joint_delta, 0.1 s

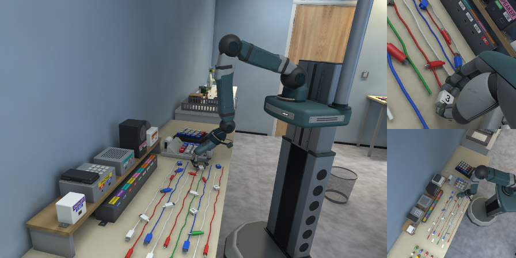R joints 7 63 126 -49 -3, 476 -40 819, 3 -4 -100, 100 -9 3, 19, tips 15 28 124, 24 61 126, 7 62 125. Torso joints 776. Base. Camera 846 963 1373, -29 -90 -32, -96 29 5

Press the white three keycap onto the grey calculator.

R520455537500496485t501511497i499494498m500496498 B500500500
